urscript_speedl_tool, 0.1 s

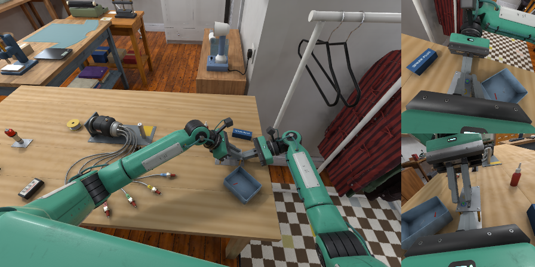R 159 645 439, -93 37 -8, -9 0 100, 0. L 145 606 432, 76 65 5, 6 0 -100, 14. Camera 677, 0 75 66, 100 0 0

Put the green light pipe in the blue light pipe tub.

speedl(in_tool([0.005, 0.002, -0.005, 0.00, 0.00, 0.00]), a=5) # right
rq_move(255) # right
speedl(in_tool([0.000, 0.000, 0.000, 0.00, 0.00, 0.00]), a=5) # left
rq_move(222) # left
